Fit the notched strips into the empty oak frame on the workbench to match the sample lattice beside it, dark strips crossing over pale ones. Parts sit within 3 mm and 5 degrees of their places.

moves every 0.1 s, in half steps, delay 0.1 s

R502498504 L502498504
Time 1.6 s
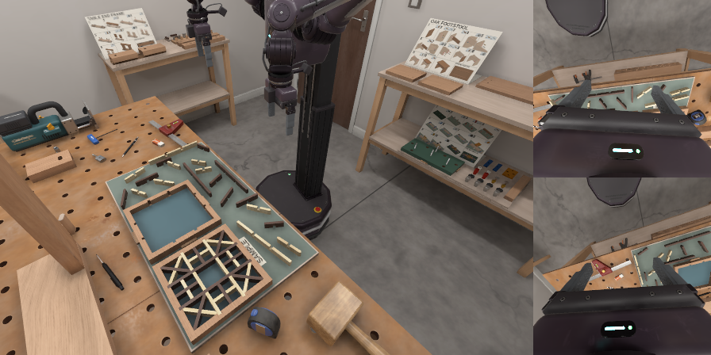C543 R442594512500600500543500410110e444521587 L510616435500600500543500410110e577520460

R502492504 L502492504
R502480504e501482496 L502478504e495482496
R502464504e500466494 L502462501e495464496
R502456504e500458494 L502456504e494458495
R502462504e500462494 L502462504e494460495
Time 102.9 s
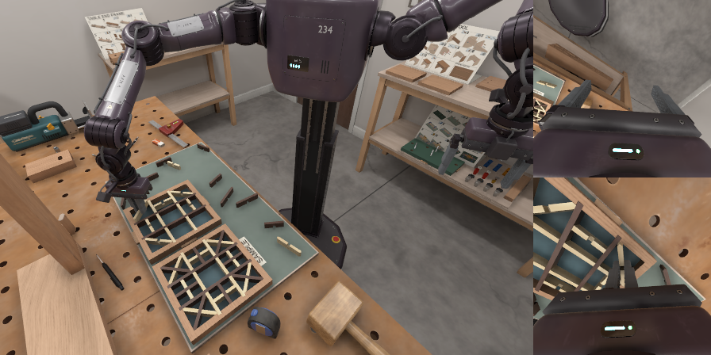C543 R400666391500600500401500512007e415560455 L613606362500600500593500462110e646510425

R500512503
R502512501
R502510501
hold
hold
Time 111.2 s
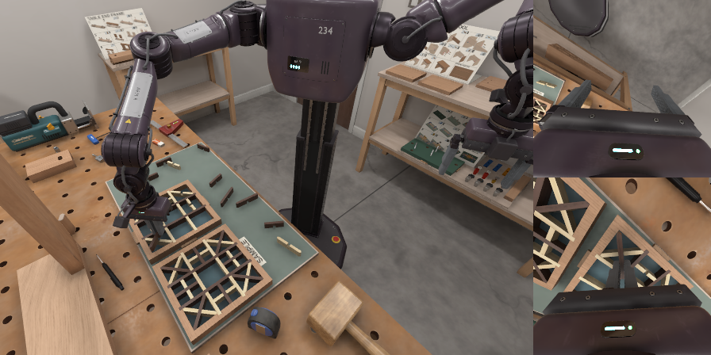C543 R421662368500600500401500512007e426562436 L613606361500600500593500462110e646510425

R500502503499500502500
R500504503
R500506503500500503500
R500506503
R500506503
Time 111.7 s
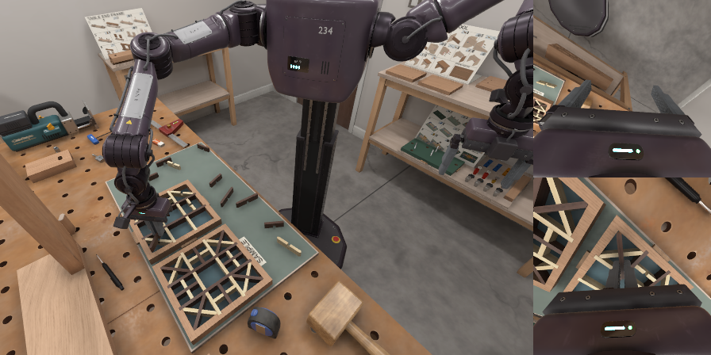C543 R421663368499600500401499512007e427562436 L613606361500600500593500462110e646510425

R499506504
hold
hold
R500498503
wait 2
R500504503
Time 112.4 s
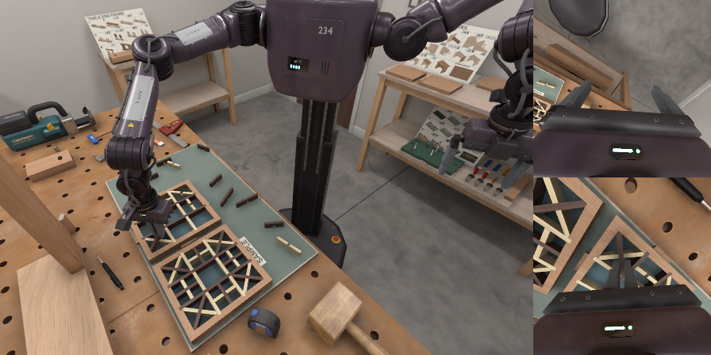C543 R421665368499600500401499512007e427563435 L613606361500600500593500462110e646510425

R500510503
R500514503
R500514503
R499510504
R500508503
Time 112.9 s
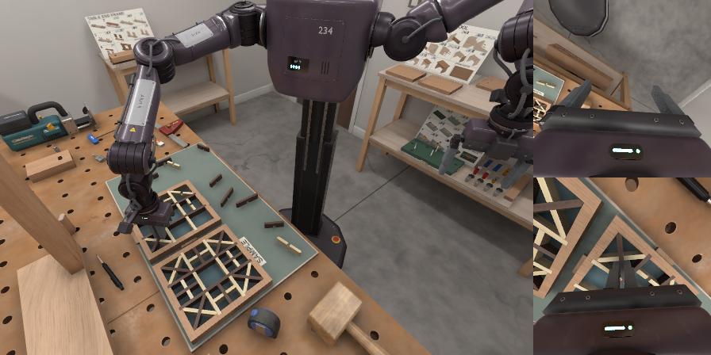C543 R421668368499600500401499512007e428565435 L613606361500600500593500462110e646510425

hold
hold
hold
R500500503498500499510
R500500503498500499505
hold
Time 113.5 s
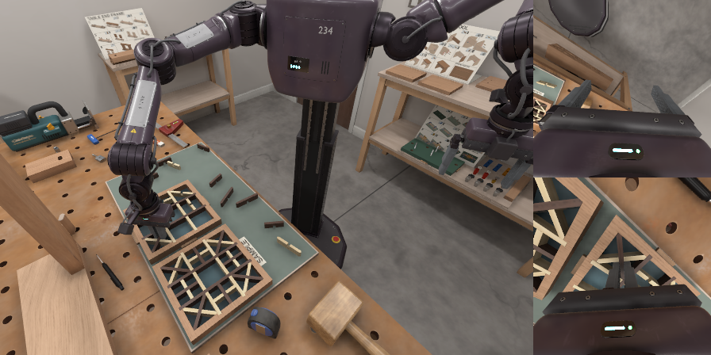C543 R421669368499600500401499512007e428565435 L613606361500600500593500462110e646510425

hold
hold
hold
R499496504
R499484504
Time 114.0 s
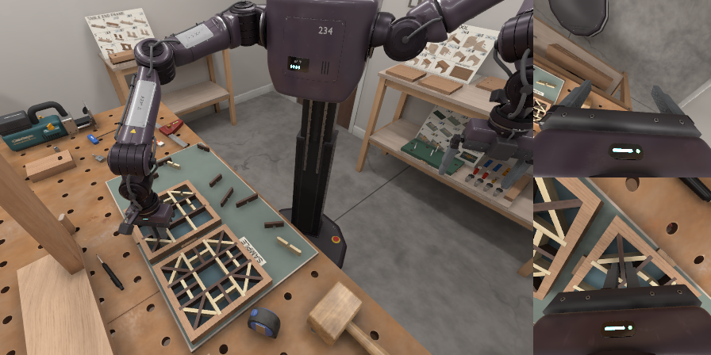C543 R421669368499600500401499512012e428565435 L613606361500600500593500462110e646510425

R503472503500498500500
R520472501500490500500
R540478500500482500508
R562482499500476500500
R581488496500472500500
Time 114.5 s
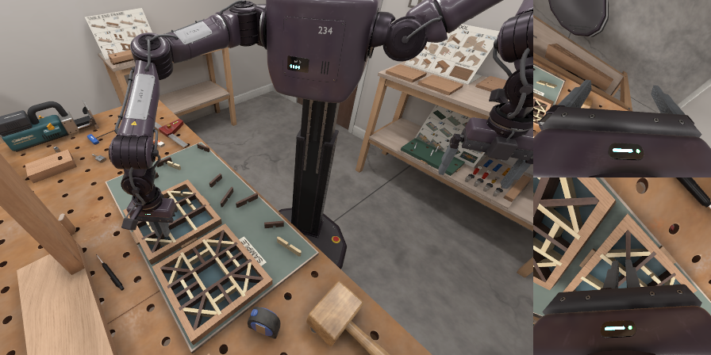C543 R425664368499600499400499504012e427562436 L613606361500600500593500462110e646510425

R595494495500472500500
R603496494500472500500
R607498493501472498500
R606500494501472498500
R605500496500470500500
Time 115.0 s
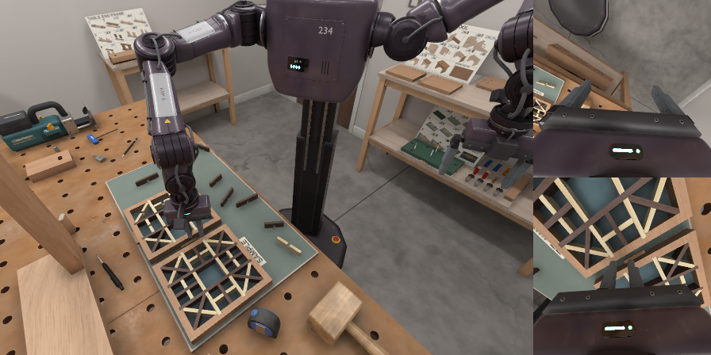C543 R452662365499600499402499478020e432561430 L613606361500600500593500462110e646510425

R603498494500470500500
R606498494500472500500
R606500494498472499500
R603500494500472497500e561496463
R602498496501472498500e571498458
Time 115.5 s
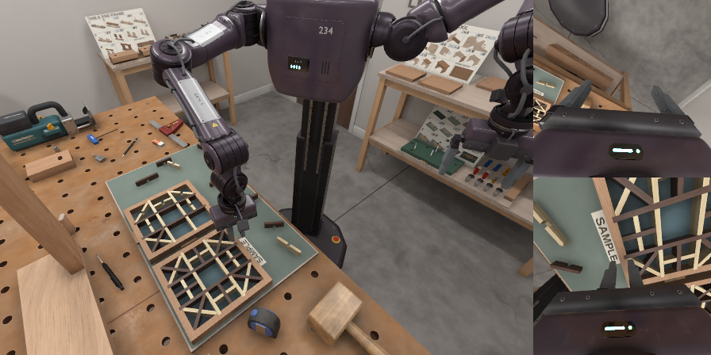C543 R484662363500600499414499449020e448561418 L613606361500600500593500462110e646510425

R600498495500472500500
R595500495500472500500
R579502495500472500500
R562510499500472500500
R543512500498478499500
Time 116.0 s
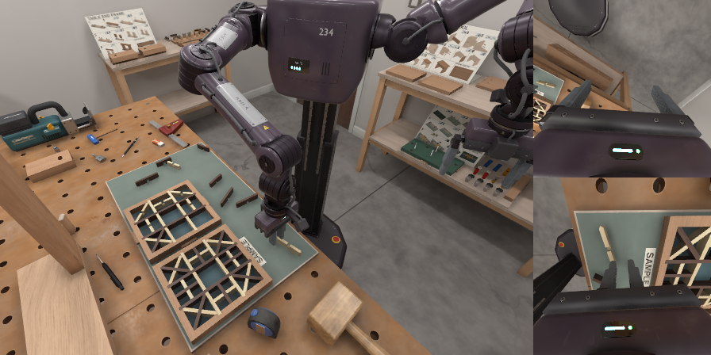C543 R508663361499600500429500430020e463562411 L613606361500600500593500462110e646511425

R526510501498486499500
R511506502500492500500
hold
hold
hold
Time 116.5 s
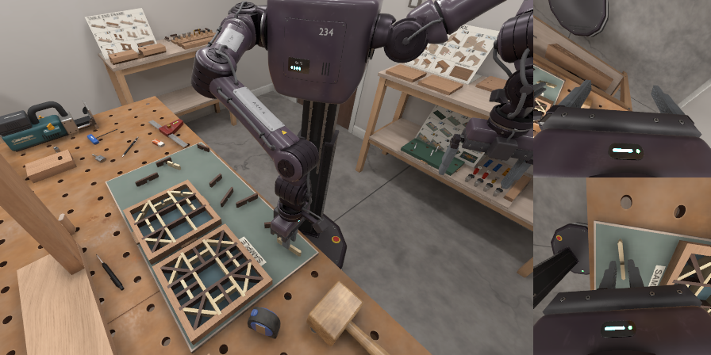C543 R515665361499600500438500421020e469563410 L613606361500600500593500462110e646511425

R499510504498500499500
R499520504
R497522503
R497518503
R499510504
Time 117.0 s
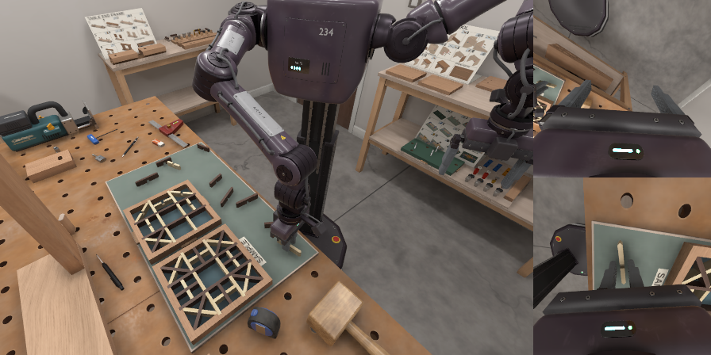C543 R514669361500600500438500421020e470566410 L613606361500600500593500462110e646511425

hold
hold
R499498502500500500480
hold
hold
hold
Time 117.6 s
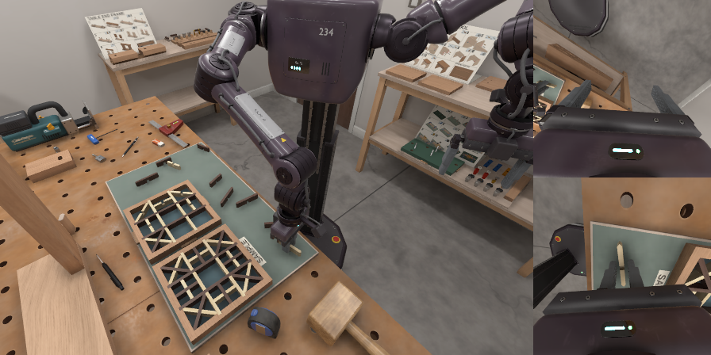C543 R515670361500600500438500421020e470566410 L613606361500600500593500462110e646511425

hold
hold
R499492504
R499482504
R497470503
R497464503
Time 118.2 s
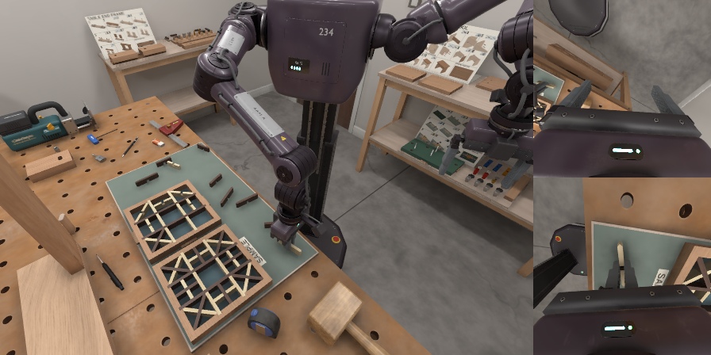C543 R515668361500600500438500421007e470565410 L613606361500600500593500462110e646511425

R489464506500506500500
R473472513500518500500
R449482522500528500500
R428488530501534498500
R412494534501536498500
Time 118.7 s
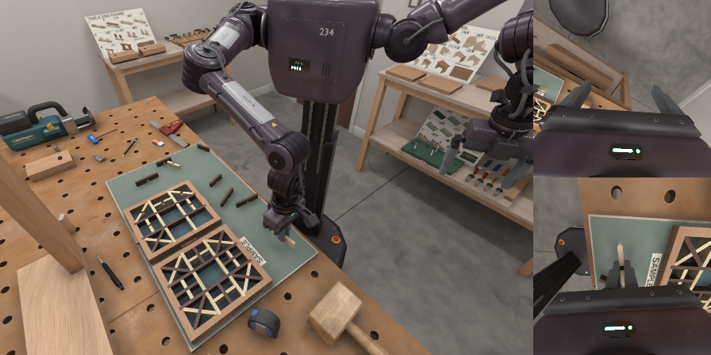C543 R509661363500600500429499430007e461561412 L613606361500600500593500462110e646511425

R403496538500536500500
R399498542500536500500
R399500542500536500500
R399500540500536500500
R399500540502538501500
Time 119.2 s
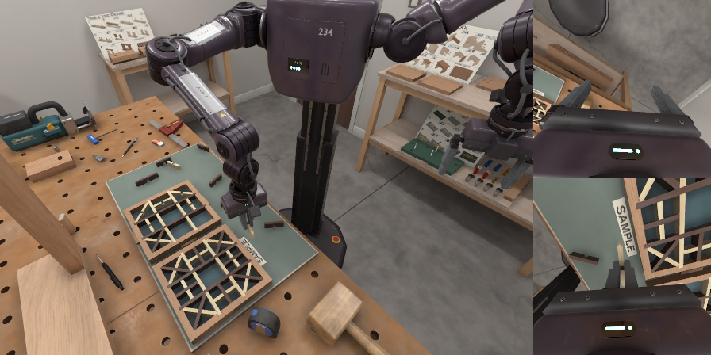C543 R483660373500600500409500458007e438561424 L613606361500600500593500462110e646511425

R399500540502538501500
R402500539500536500500e449492562
R413502536500536500500
R430508529500536500500
R448512521500532500500
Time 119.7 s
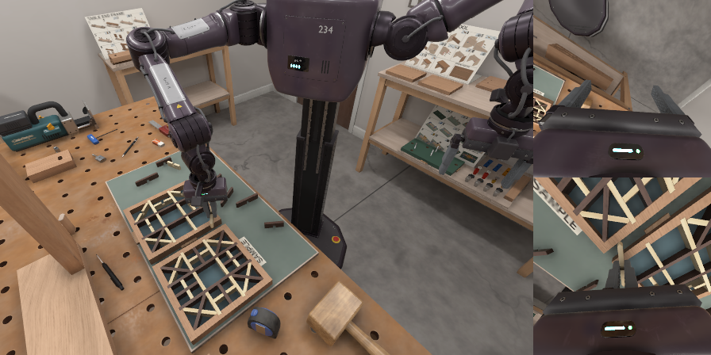C543 R456660382500600500400500493007e423560441 L613606361500600500593500462110e646510424

R464512514500524500500
R481510510500514500500
hold
hold
hold
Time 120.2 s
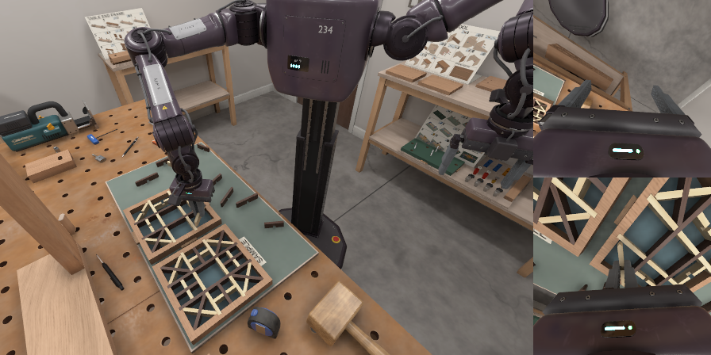C543 R448663385500600500401500512007e419562446 L613606361500600500593500462110e646510424

hold
R499500502499500502500
R499502502
R499506502
R499506502
R500506503
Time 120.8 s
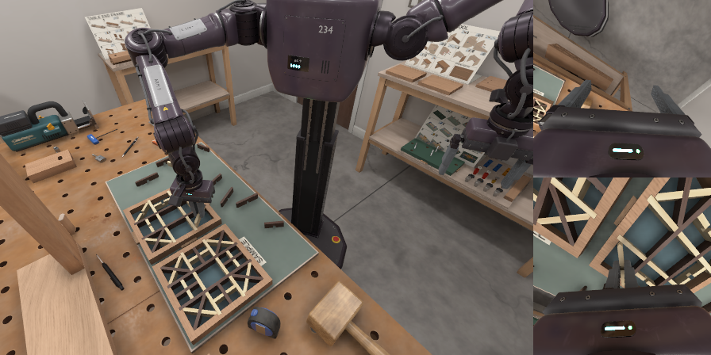C543 R447664385500600500401500512007e420562446 L613606361500600500593500462110e646510424

R500506503
R500504503
hold
hold
R500506503
R500512503
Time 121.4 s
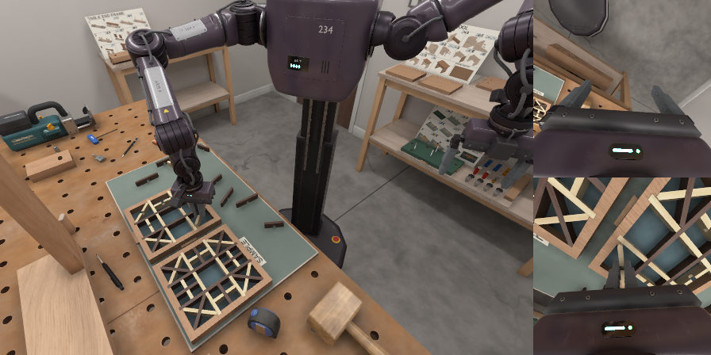C543 R447665385500600500401500512007e420563446 L613606361500600500593500462110e646510424

R500514503
R497514503
R497512503
R500508503
hold
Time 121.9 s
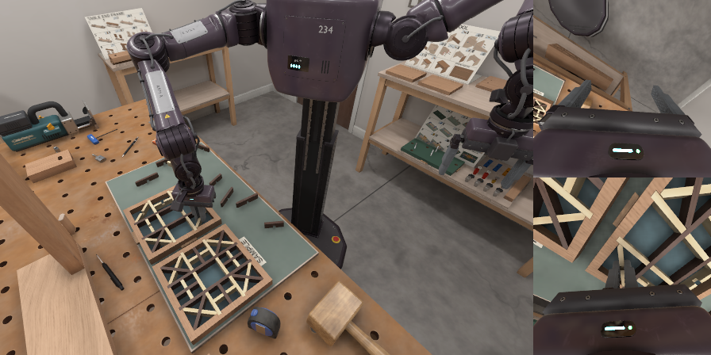C543 R447669385500600500401500512007e420565445 L613606361500600500593500462110e646510424

hold
hold
R500504503500500500510
R500504503500500500507
hold
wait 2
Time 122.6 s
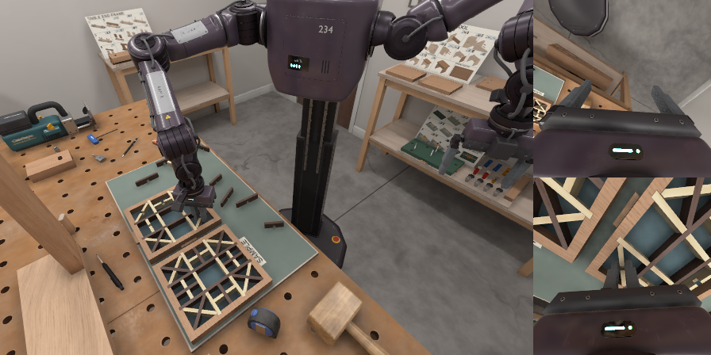C543 R447670385499600500401499511017e421565445 L613606361500600500593500462110e646510424

hold
R500488503
R500472503
R504468511498504499500
R515472526500508500500
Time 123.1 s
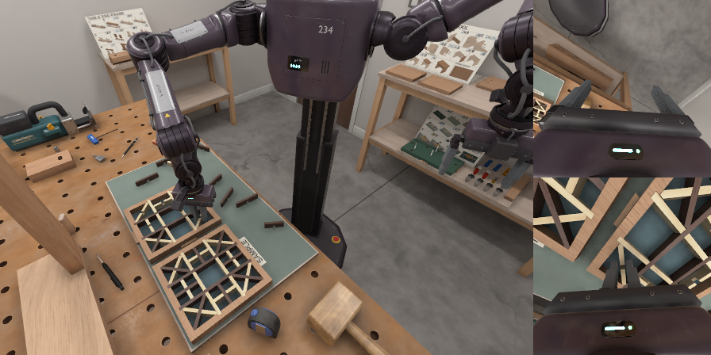C543 R448667385499600500401499511014e420564445 L613606361500600500593500462110e646510425

R528480543500512500506
R540486561500516500500
R546492575501518498500
R551496579501516498500e489504525
R548502573500516500500e493504518
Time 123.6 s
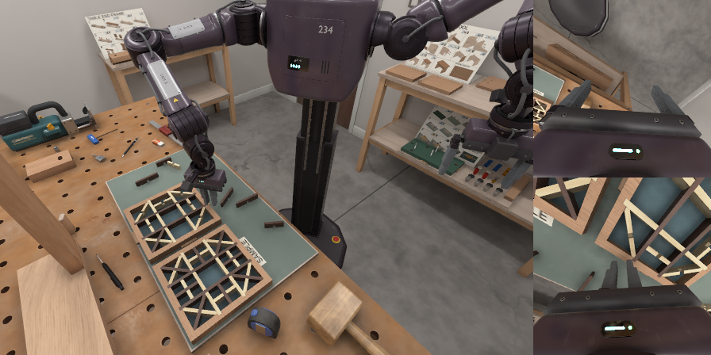C543 R456662398500600500403500524020e416563453 L613606361500600500593500462110e646510424

R540510561500518500500e494506513
R529512546501516498500
R519514533501510498500
R510512519500506500500
R505504510
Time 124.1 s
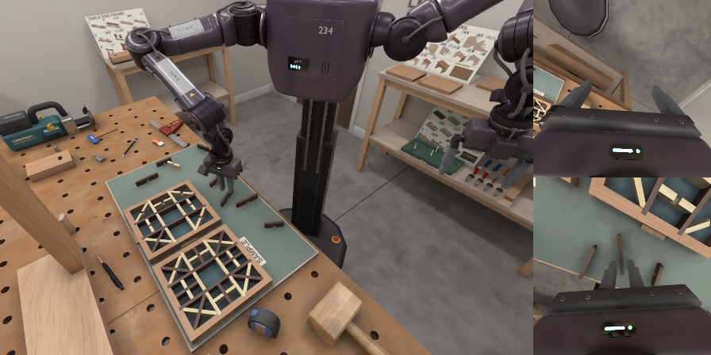C543 R466665413500600500407500537020e415565457 L613606361500600500593500462110e646510425

hold
hold
hold
R499510502
R500518500
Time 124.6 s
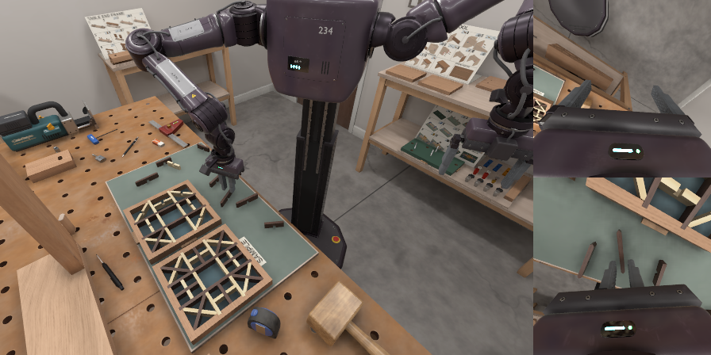C543 R466666414500600500408500538020e415565457 L613606361500600500593500462110e646510425

R499518502
R499514502
hold
R500502503
R500500503500500500480
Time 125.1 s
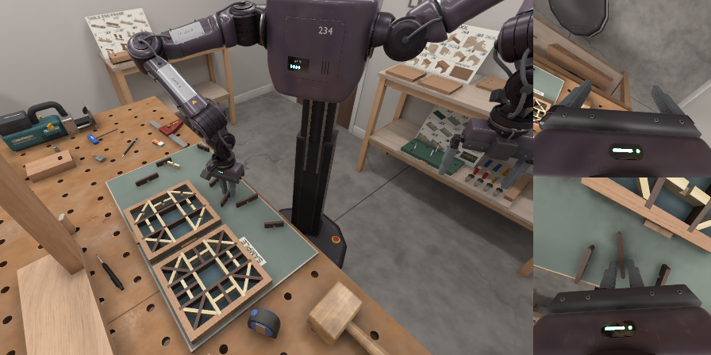C543 R466670413500600500408500538020e415567456 L613606361500600500593500462110e646510425

hold
hold
hold
hold
hold
R500496503
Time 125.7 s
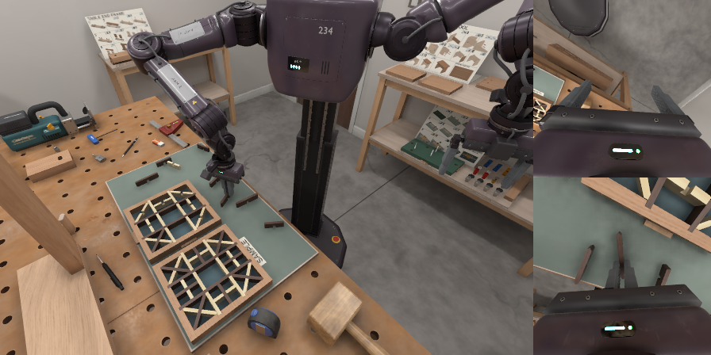C543 R466670413500600500408500538007e416567456 L613606361500600500593500462110e646510425

R500488503
R497478503
R499468502
R497464503
R483470504500496500500
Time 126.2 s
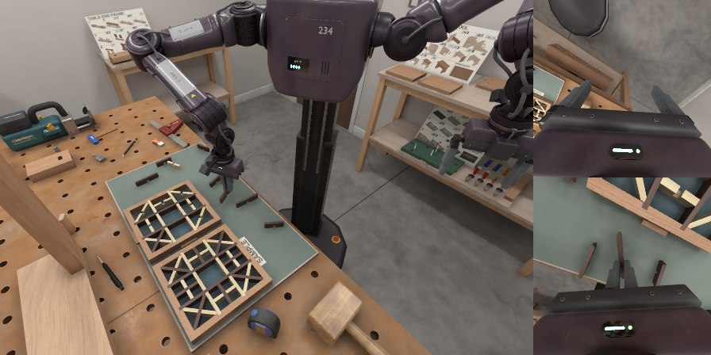C543 R466664413500600500408500538007e415565457 L613606361500600500593500462110e646510425

R466478505500490500500
R447486506500488500500
R428492506500488500500
R417496507500486500500
R413498509500486500500
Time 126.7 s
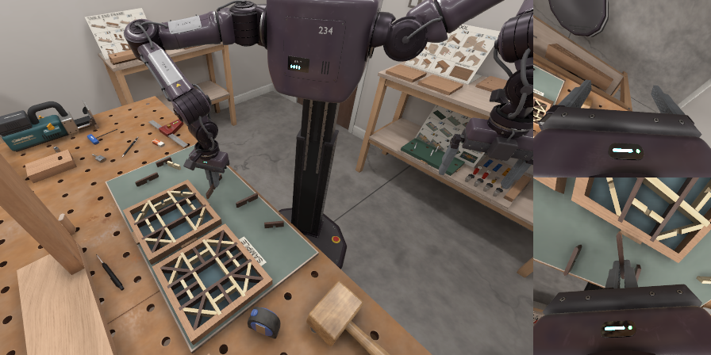C543 R453660414500600500404500529007e412562466 L613606361500600500593500462110e646510425

R413498509500486500500
R417500507500486500500
R431506506499486502500e496488526
R445510505499488502500e498490514
R462512504500490500500e500500503
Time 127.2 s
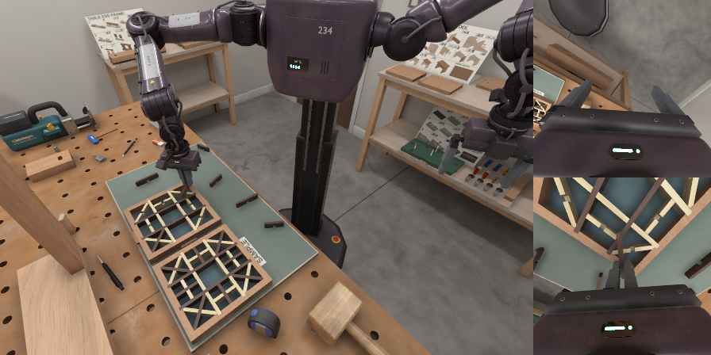C543 R430661416500600500401500515007e410559479 L613606362500600500593500462110e646510425

R478512504500494500500
R489506504499496502500
hold
R503500503500500500500
hold
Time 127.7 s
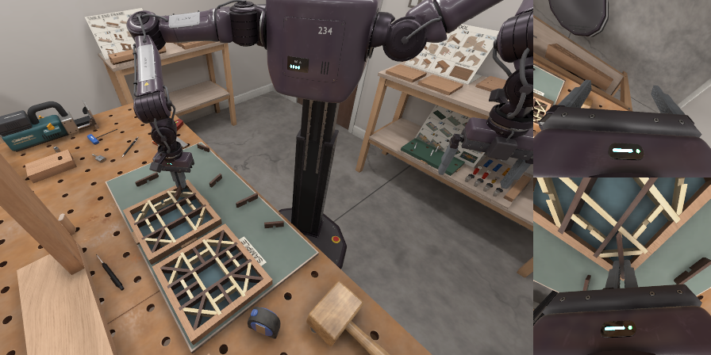C543 R426663416500600499401500511007e410559480 L613606362500600500593500462110e646510425

hold
R502500501500500497500
R502502501500500494500
R502504501
R502506501
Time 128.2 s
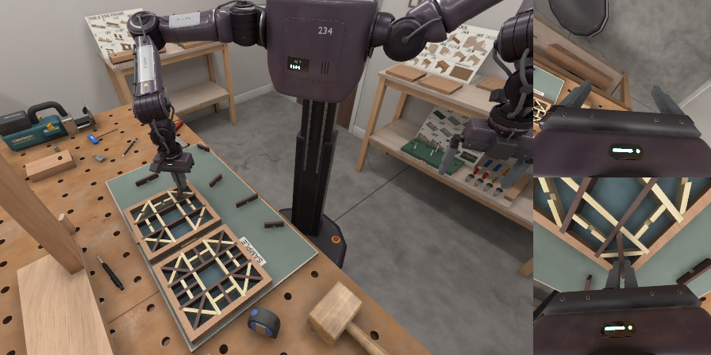C543 R427663416502600500401502512007e410559480 L613606361500600500593500462110e646510425

R502506501
R500506503
R500504503
hold
hold
